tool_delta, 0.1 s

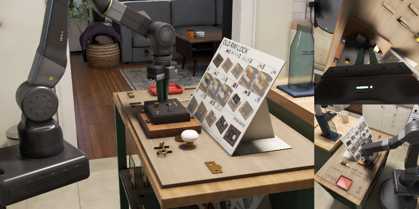R 9 456 1464, 0 100 0, 66 0 75, 14. Base. Camera 542, -1 31 95, 100 2 0

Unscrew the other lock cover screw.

R500500500500500555500
